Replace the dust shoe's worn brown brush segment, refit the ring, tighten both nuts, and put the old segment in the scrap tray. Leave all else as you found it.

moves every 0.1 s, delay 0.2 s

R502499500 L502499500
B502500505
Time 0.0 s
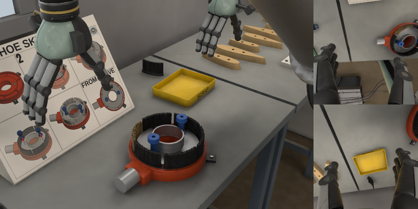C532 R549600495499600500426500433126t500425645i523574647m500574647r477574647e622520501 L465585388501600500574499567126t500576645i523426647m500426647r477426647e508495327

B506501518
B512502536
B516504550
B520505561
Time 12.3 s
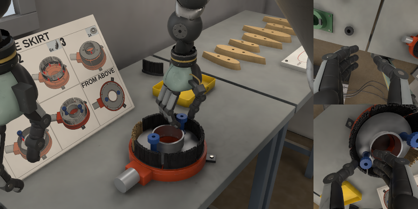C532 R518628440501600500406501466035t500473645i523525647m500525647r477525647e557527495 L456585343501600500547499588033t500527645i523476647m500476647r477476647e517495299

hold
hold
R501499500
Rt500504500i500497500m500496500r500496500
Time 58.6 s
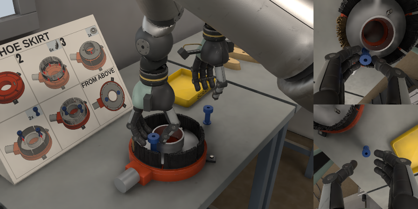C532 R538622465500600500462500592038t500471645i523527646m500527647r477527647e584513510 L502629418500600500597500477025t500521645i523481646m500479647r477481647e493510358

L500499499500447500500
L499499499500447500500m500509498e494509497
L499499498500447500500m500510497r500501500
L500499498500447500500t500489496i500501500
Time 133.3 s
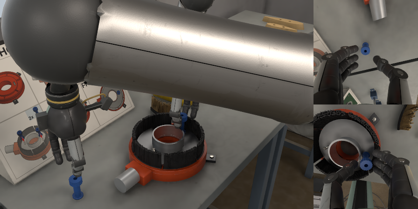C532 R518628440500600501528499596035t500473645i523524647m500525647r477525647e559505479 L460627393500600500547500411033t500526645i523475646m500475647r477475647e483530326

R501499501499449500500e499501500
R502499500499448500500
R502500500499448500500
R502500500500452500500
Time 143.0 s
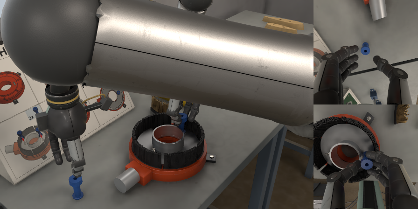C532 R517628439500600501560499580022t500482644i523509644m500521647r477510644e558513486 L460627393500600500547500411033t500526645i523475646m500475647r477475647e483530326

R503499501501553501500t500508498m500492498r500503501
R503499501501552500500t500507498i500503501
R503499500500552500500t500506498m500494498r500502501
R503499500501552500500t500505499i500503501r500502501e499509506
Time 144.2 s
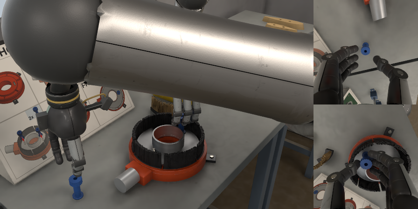C532 R518628440501600500513500401023t500480645i523514646m500521647r477515646e557527494 L460627393500600500547500411033t500526645i523475646m500475647r477475647e483530326

R501499499501553501500t500505499m500497499r500499500
R501499500501552501500t500509497i500498499m500495498r500498499e500502501
R502500500500552500500t500513496i500495499m500493498r500496499e501496499
R501499499500553501500r500496499
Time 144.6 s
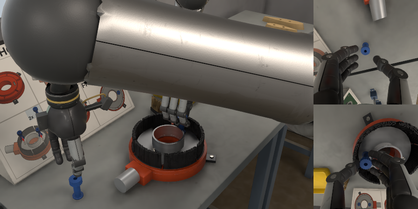C532 R518628440501600501439501421024t500479645i523515646m500520646r477516646e556528495 L461627393500600500547500411033t500526645i523475646m500475647r477475647e483530326

R501499499501553501500m500492498
R500499499501549501500t500509497i500499500m500493498r500499500
R500499499500530500500t500505498i500502500m500494498r500502500
R500499500500511500500t500503499i500503501m500495499r500503501
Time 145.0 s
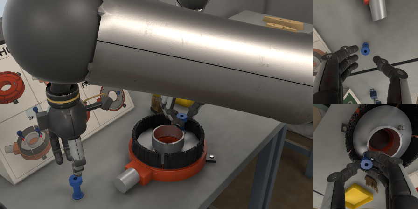C532 R518628440501600501401501487022t500481645i523511645m500521647r477512645e557529495 L461626393500600500547500411033t500526645i523475646m500475647r477475647e483530326

R500499500t500502499i500503501m500496499r500503501
Ri500503501
Rt500502499i500501500m500497499
R500499500500495500500t500501500i500499500m500499500r500499500e500497499
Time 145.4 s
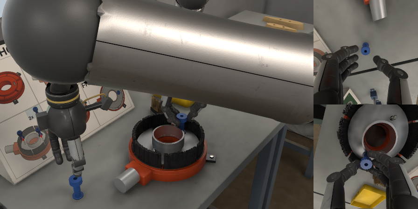C532 R518628440501600500400501505024t500480645i523513646m500521647r477514646e556531496 L460627393500600500547500411033t500526645i523475646m500475647r477475647e483530326

R500499500499487500500t500501500m500501500e500495497
R501499500499473500500t500501500i500500499r500500499
R501500500499460500500t500500499i500501500m500502500r500501500
R501500501500451500500t500499500i500502500m500502500r500502500
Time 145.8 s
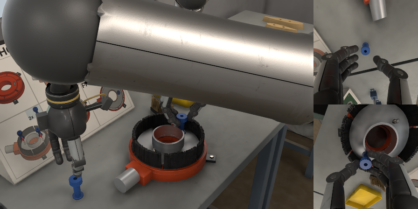C532 R518628440501600500400501491025t500478646i523513646m500521647r477514646e556529495 L461627393500600500547500411033t500526645i523475646m500475647r477475647e483530326

R501500501500447500500t500497499i500504500m500504500r500504500e500489494
R501499500499445500500t500495499i500509500m500506500r500508500
R501499500499445500500t500494499i500509501m500504500r500508501e501489495
R502499500499445499500t500497500i500508501m500501500r500507501
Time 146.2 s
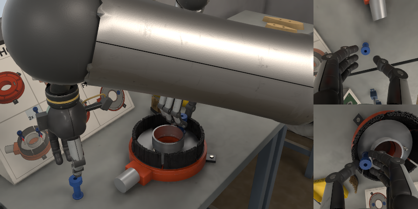C532 R518628440501600501433501426030t500476645i523516645m500524647r477516645e557526494 L460627393500600500547500411033t500526645i523475646m500475647r477475647e483530326

R502499501499446499500t500499500m500498500e500489493
R502500501499445500500
R501499500499445500500t500501500
R502499500499445500500e500489491
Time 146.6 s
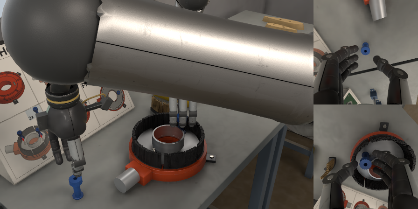C532 R518628440501600500509500400036t500472645i523524646m500526647r477524646e557521491 L460627393500600500547500411033t500526645i523475646m500475647r477475647e483530326

R501499500499446500500
R502500501500445500500
R502500501500445500500e500489489
R501499500499445500500
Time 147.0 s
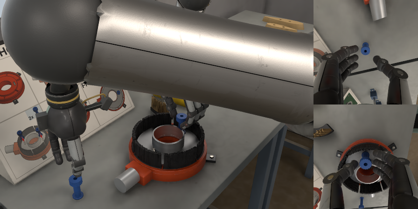C532 R518628440501600501579500439034t500473645i523525646m500525647r477524646e558516488 L460627393500600500547500411033t500526645i523475646m500475647r477475647e483530326

R501499500499445499500
R502499500499445499500e501489490
R501499500499446500500
R501499501499445500500
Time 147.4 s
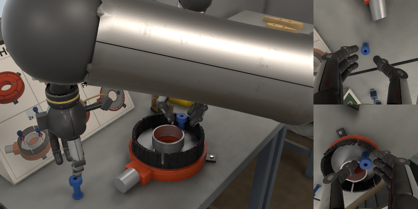C532 R518628440501600501599499517034t500473645i523525646m500525647r477524646e558511484 L460627393500600500547500411033t500526645i523475646m500475647r477475647e483530326

R502500501499446500500e501490489
R502499501499445500500
R502499500499445499500e500499498
R502499500499446499500
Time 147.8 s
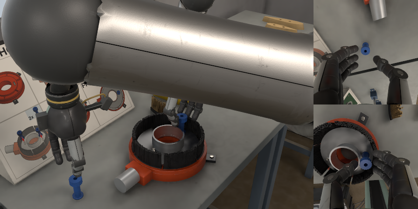C532 R518628440500600501555499584034t500473645i523525646m500525647r477524646e559506479 L460627393500600500547500411033t500526645i523475646m500475647r477475647e483530326

R501500501499445500500e499503503
R501499501499445500500
R502500500499445499500
R501499500499445500500
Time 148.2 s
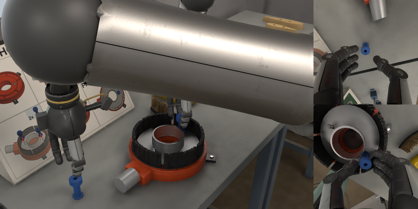C532 R518628440500600501476499597034t500473645i523525646m500525647r477524646e559505479 L460626393500600500547500411033t500526645i523475646m500475647r477475647e483530326

R501499500499449500500
R502499501500468500500
R502500501500488500500
R501499501
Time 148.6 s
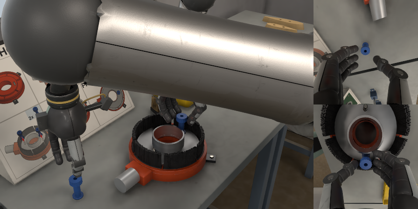C532 R518628440500600501415500553034t500473645i523525646m500525647r477524646e560502475 L460627393500600500547500411033t500526645i523475646m500475647r477475647e483530326

hold
R501499500
hold
Rt500503500i500497500m500496500r500497500
R501499500500501500500t500504500i500496500m500495500r500496500
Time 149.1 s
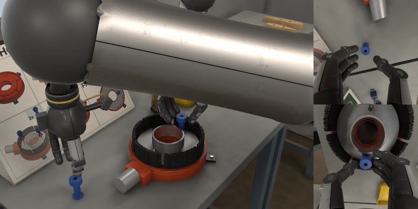C532 R518628440500600501413500550034t500473645i523525646m500525647r477524646e560502474 L460627393500600500547500411033t500526645i523475646m500475647r477475647e483530326

R501499500500503500500t500504500i500495500m500495500r500496500
R502499500500504500500t500504500i500496500m500495500r500496500
R502499500500511500500t500504500i500496500r500496500
R502499501500523500500t500503499i500499500m500498499r500499500
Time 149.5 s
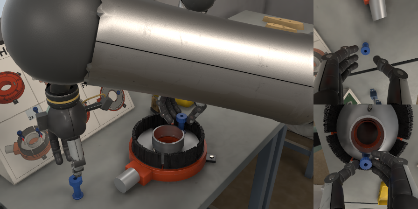C532 R518628440500600501415500552026t500477645i523521646m500521647r477521646e560502474 L460627393500600500547500411033t500526645i523475646m500475647r477475647e483530326

R502500501500535501500t500510497i500496499m500493498r500496499
R502500500501544501500t500517493i500493497m500489496r500493497
R501499500501550501500t500519492i500492497m500488496r500492497e497509508
R501499501501553500500t500519492i500492497m500485495r500492497
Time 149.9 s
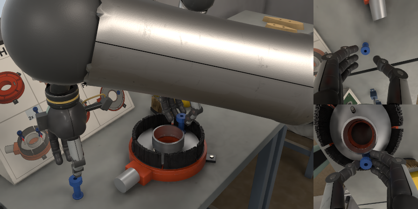C532 R518628440500600500442500581024t500479644i523517646m500521647r477517646e559504477 L460627393500600500547500411033t500526645i523475646m500475647r477475647e483530326

R501499502501552500500t500517493i500495499m500484495r500495499
R501499502501552501500
R501499502501552501500m500483495e499510509
R502499502501553501500t500514494m500484495r500500501
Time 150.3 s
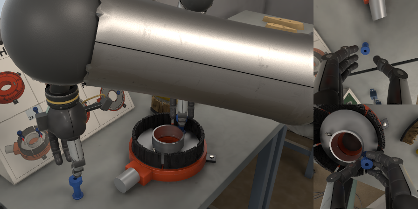C532 R518628439500600501515499599022t500482644i523509643m500521647r477509643e558508482 L460627393500600500547500411033t500526645i523475646m500475647r477475647e483530326

R502499502501553501500t500513496i500501501m500485496r500502501
R502499502500553500500t500511496i500502501m500486496
R503499501500552500500t500510497i500503501m500489497r500503501e499509508
R503499501501552501500t500508497i500503501m500490497r500503501
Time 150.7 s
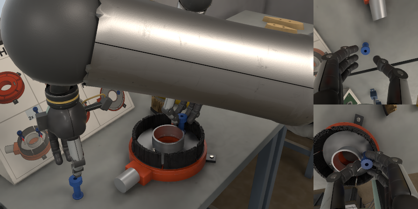C532 R517628439500600501581499559022t500481644i523509644m500521647r477509644e558513485 L460627393500600500547500411033t500526645i523475646m500475647r477475647e483530326

R503499500501552500500t500506498i500504501m500491497r500503501
R503500500501552500500t500506498m500491498r500503501
R503499500501552500500t500506498m500491497
R502499500500553501500t500508497m500490497r500501500e499510506
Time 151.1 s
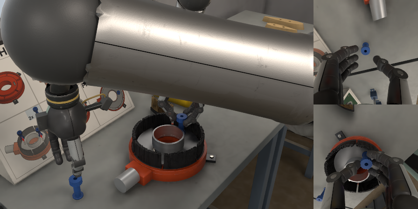C532 R517628440501600501599500485023t500480644i523512645m500521647r477512645e557517489 L460627393500600500547500411033t500526645i523475646m500475647r477475647e483530326

R502500500500552501500t500510497i500499500m500490497r500499500
R502499499501551500500t500511496m500489497
R502499499501552500500t500512496i500498500
R502500499500552501500e499510504
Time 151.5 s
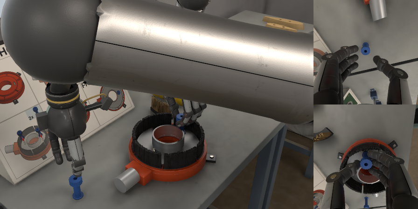C532 R518628440500600501559500419023t500480645i523513645m500520647r477513645e557522492 L460627393500600500546500411033t500526645i523475646m500475647r477475647e483530326

R502499499500552501500t500511497m500490497
R502499499500552500500t500509497i500501500m500491497
R501500499501552500500t500507497i500502500r500501500e498503499
R501500498501552500500t500506498i500503501m500492498r500502500e499497497
